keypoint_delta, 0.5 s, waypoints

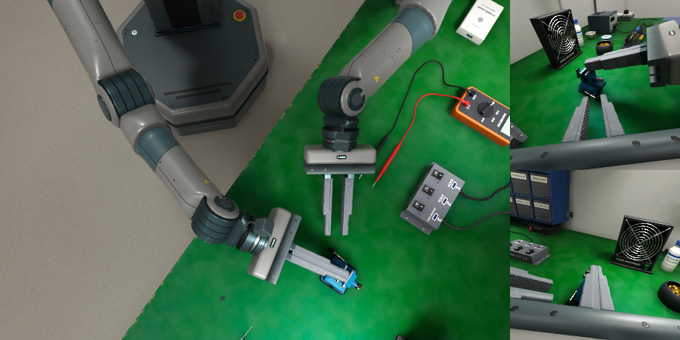R 158 821 -4, 89 28 -37, -38 -1 -92, 0. L 159 851 86, 1 50 -87, -100 0 -1, 23. Camera 896, 0 97 23, 100 0 0

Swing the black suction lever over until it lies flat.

R501518500498506502499506502 L499530460501500500501500501
